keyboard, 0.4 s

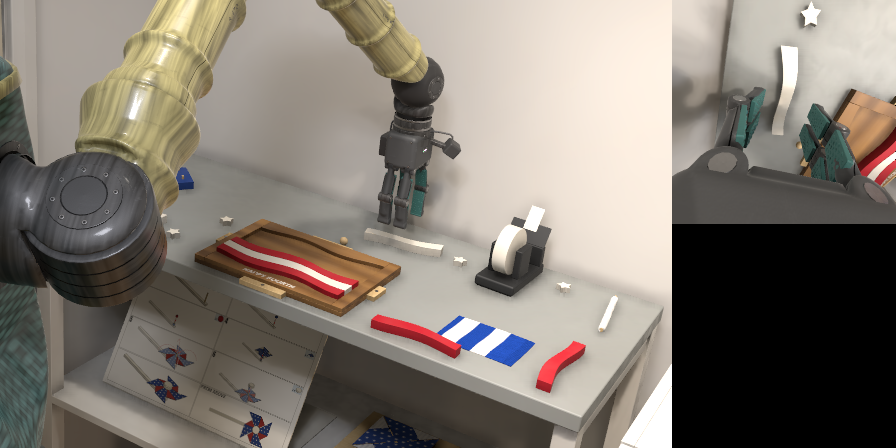R 183 714 1701, 1 100 0, -47 0 -88, 58. Camera 782, 4 40 91, 100 -10 0

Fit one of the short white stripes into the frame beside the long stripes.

> f5 s1
